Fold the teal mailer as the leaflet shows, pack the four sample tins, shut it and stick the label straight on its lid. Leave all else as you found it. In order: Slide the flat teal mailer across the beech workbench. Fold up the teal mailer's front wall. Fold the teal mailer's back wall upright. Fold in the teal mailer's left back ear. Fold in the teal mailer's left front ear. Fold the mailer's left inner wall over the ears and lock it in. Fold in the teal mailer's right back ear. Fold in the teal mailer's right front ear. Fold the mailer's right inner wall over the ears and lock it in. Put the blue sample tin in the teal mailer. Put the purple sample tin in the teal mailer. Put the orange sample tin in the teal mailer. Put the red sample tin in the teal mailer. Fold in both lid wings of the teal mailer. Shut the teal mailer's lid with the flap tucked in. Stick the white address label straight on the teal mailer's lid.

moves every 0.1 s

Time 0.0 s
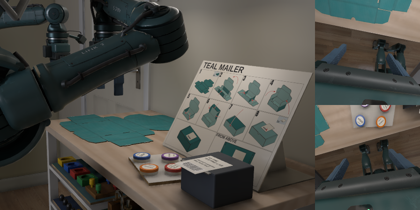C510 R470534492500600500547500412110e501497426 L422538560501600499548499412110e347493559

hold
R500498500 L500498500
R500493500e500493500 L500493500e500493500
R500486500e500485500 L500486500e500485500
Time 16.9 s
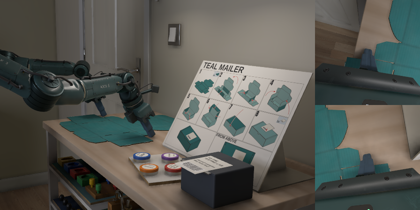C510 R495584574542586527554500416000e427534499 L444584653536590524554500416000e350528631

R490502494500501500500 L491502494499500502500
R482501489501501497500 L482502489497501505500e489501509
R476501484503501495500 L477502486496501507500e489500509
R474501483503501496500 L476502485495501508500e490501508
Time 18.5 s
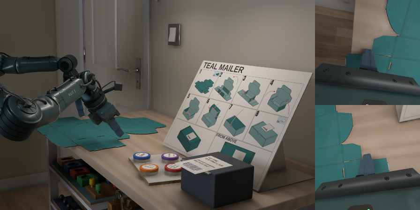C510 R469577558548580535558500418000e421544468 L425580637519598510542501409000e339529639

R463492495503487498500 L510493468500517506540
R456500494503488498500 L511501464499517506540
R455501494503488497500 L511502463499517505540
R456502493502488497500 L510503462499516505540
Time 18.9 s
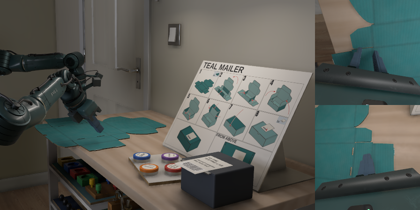C510 R452575555543577547572502431000e417545456 L430579622513599505517503401035e349527633

R456502493502489498500 L510503463499516506540
R456501494503489498500 L511503463499517506540
R456502494503488498500 L510503462499517506537e524494477
R456502493502488497500 L510503462500517506500e523493475
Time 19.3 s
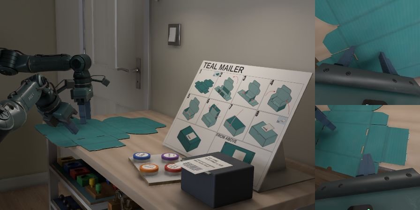C510 R432576552537573557583501445000e411544446 L434580605505600501491501400071e359526624

R456502493502488497500 L510503465500515505500e521494474
R457506496503489498500 L506507478499509503500
R460511501502491499500 L502510493
R467522509501495499500e486514504 L500513501
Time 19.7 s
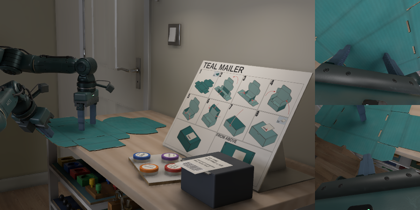C510 R414578550529570565591500459000e405545440 L437583595500600500477500403090e365525616

R476529514e485520512 L500512501
R487520510e490515509 L500508500
R497507503e497506503
hold
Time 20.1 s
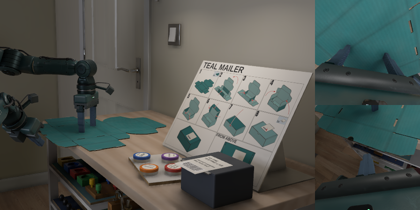C510 R407586554529569566592500460000e401551443 L437584596500600500477500403090e365526616

R501501500
R501502503
R502510514
R504517526
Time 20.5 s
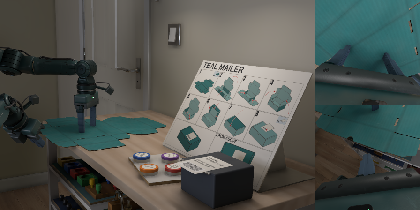C510 R407588556529569566592500460000e401553446 L437584596500600500477500403090e365526616

R510511533
R515500533
R512487521
R508477510
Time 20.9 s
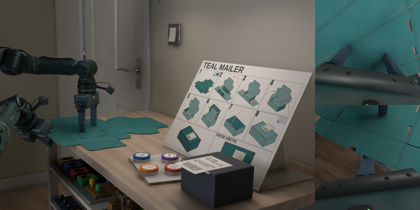C510 R410589568529570565592500460000e403557457 L438584596500600500477500403089e365526616

R509472507
R509473507
R512475509501499500500
R514477510
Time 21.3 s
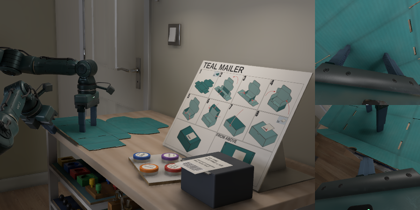C510 R414579570529570565592500460000e407556461 L438584596500600500477500403090e365526616

R518482511
R521485513
R523491515
R523496514
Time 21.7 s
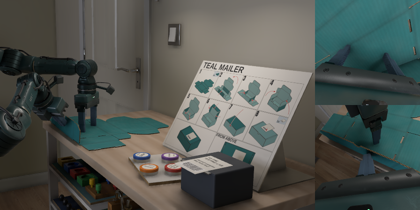C510 R421574575528571565592500461000e412553466 L437584596500600499477500403090e365526616

R516498509
hold
hold
hold
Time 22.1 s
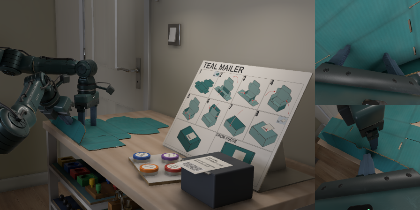C510 R425574577528570566592500461000e413553468 L437584596500600500477500403090e365526616

R503482493501502499515e507492496
R505467484500502499528e512486489
R513472471500498500500
R520487461500493500540 L498508499501501501500
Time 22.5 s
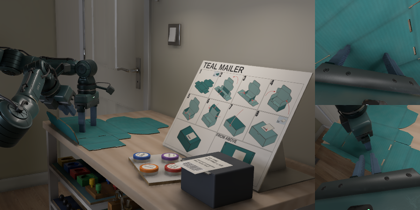C510 R429564569527570566593500462021e417547463 L437584596500600500477500403090e365525616

R524494457500490500540 L498505499501508501500
R524496458500490500540 L498501498501515500497
R523497466501488502540 L498499499501518500500
R521498474501486505540 L498497500501519500500
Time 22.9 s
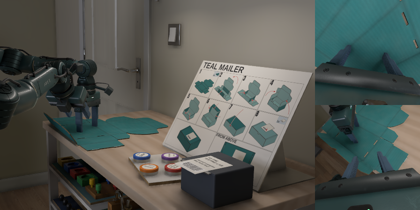C510 R439563552514570570598502479057e418532441 L437584595500600500457500410087e365525616

R522497479501486506533 L499496497500518500500
R522498481501485506500 L499497495500518500496
R521498482502484507500 L498499493500518500500
R520499483502484507500 L497500492500518500500
